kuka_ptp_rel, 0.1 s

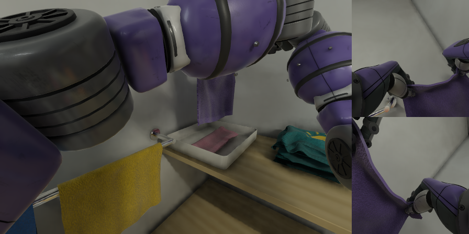R joints 120 17 -14 44 55 -51 -35, 757 -211 1471, 82 21 -53, 44 37 82, 0, tips 15 37 126, 24 49 125, 4 48 126, -10 43 56. L joints 146 -13 -86 52 24 -92 86, 630 -90 1472, 82 21 -53, -43 -37 -82, 0, tips 13 -38 126, 25 -48 125, 5 -50 126, -10 -43 56. Torso joints 461. Base. Head 0 15. Camera 166 0 1397, 97 0 -26, 0 -100 0

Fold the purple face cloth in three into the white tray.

; hold
